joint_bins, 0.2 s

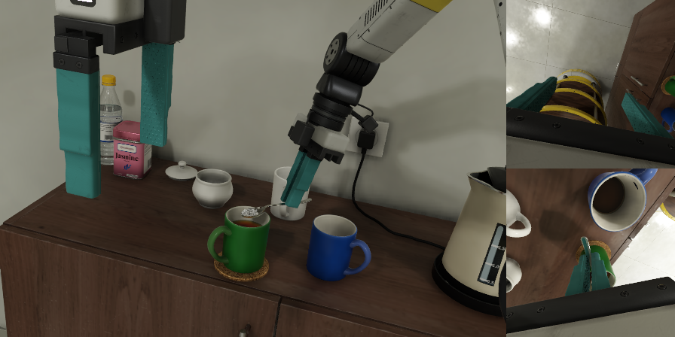R joints 52 22 -3 105 17 48 74, 425 -518 949, 22 19 -96, -64 77 1, 7. L joints -33 18 -2 87 -7 81 33, 510 -57 1185, 0 0 -100, 0 -100 0, 110. Camera 309 318 1363, 21 -89 -40, -96 -27 11

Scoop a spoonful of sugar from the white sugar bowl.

100 125 114 128 94 124 167 0 128 128 128 128 128 128 128 255
